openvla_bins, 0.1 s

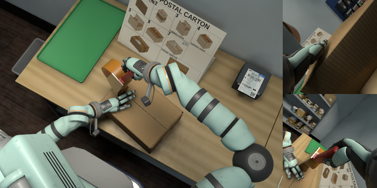R -35 -66 964, -20 21 96, -69 -73 1, 17, tips 12 25 104, 17 54 105, 3 54 105. L -86 50 1231, 35 10 93, -77 60 22, 20, tips 45 -87 63, 22 -117 85, 3 -124 90. Base. Camera 1245, 1 -35 -94

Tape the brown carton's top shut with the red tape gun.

128 128 128 128 127 128 5 128 128 128 128 128 128 128 128 128 127 128 124 128 128 128 49 128 128 128 128 126 127 129 127 128 128 128 128
